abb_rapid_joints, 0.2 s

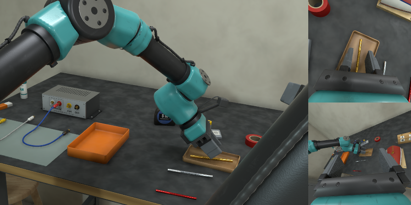R joints 21 11 121 101 47 56, 541 -290 1104, 82 55 -18, 46 -81 -37, 94. L joints -15 63 72 33 30 96, 755 -58 841, 24 -64 -73, -94 -35 0, 34. Camera -166 -311 1343, 83 41 -37, 46 -89 7
T_ROB_R: MoveAbsJ [21.1,11.1,120.5,100.5,46.9,56.2], vmax, fine, tool0;
T_ROB_R: g_MoveTo 94.0;
T_ROB_L: MoveAbsJ [-15.4,62.6,72.0,33.0,30.0,96.4], vmax, fine, tool0;
T_ROB_L: g_MoveTo 33.9;

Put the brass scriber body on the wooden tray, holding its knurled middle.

T_ROB_L: MoveAbsJ [-16.2,59.3,73.7,31.3,31.0,99.0], vmax, fine, tool0;
